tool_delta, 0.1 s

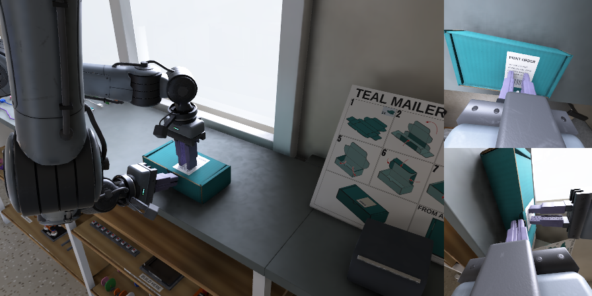R -138 520 710, 61 34 72, 22 -94 26, 3. L -98 497 756, 1 100 1, 77 0 -64, 20. Base. Camera 565, -1 52 86, 100 2 0

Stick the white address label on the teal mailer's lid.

R500501501500500500497 L481499505500498500499
